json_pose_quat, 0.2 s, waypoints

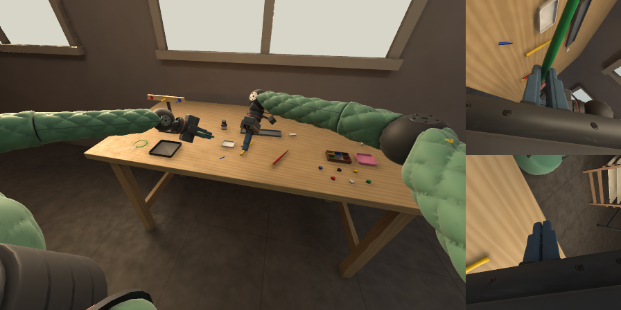R 726 257 113, -64 1 -77, -77 4 64, 1. L 735 442 122, 64 -54 -55, 64 -3 77, 9. Camera 141 44 549, 72 33 -61, 42 -91 0
{"right": {"position": [0.726, 0.257, 0.113], "rotation": [0.244, 0.649, -0.679, -0.239], "gripper": 0.001}, "left": {"position": [0.735, 0.442, 0.122], "rotation": [0.463, 0.708, 0.522, 0.109], "gripper": 0.009}}

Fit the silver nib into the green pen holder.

{"right": {"position": [0.727, 0.263, 0.111], "rotation": [0.243, 0.651, -0.679, -0.239], "gripper": 0.000}, "left": {"position": [0.733, 0.408, 0.120], "rotation": [0.462, 0.708, 0.522, 0.108], "gripper": 0.000}}
